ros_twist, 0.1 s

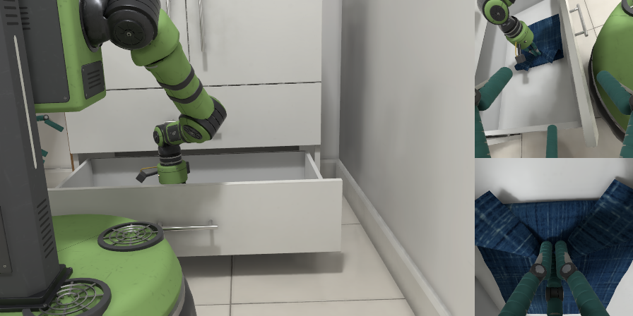R 481 -203 140, -1 -5 -100, 87 49 -3, 6. L 330 78 376, 15 -81 -57, -98 -19 1, 102. Camera -834 -407 668, 96 2 -27, 1 -100 -4

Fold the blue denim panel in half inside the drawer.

right_twist: {linear: {x: 0.004, y: -0.211, z: -0.003}, angular: {x: -0.15, y: -0.01, z: 0.00}}
right_gripper: {position: 0.006}
left_twist: {linear: {x: 0.000, y: 0.000, z: 0.000}, angular: {x: 0.00, y: 0.00, z: 0.00}}
left_gripper: {position: 0.102}
